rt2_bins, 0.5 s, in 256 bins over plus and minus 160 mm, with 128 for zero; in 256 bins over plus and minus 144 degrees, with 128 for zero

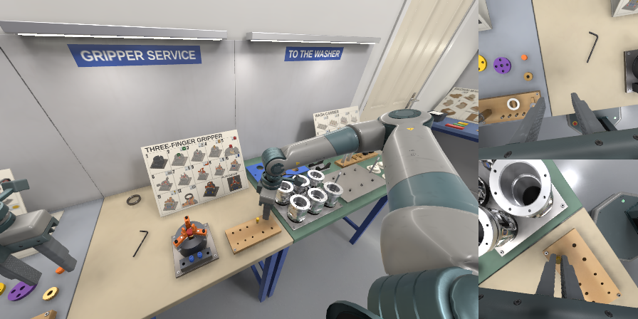R 455 -300 46, 0 0 -100, -71 70 0, 11. L 460 294 162, 0 0 -100, 0 -100 0, 54. Base. Camera 135 -36 586, 75 -34 -57, -41 -91 0

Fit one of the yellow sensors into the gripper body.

0 127 135 150 128 128 130 254 128 128 128 128 128 128 147 128 128 128
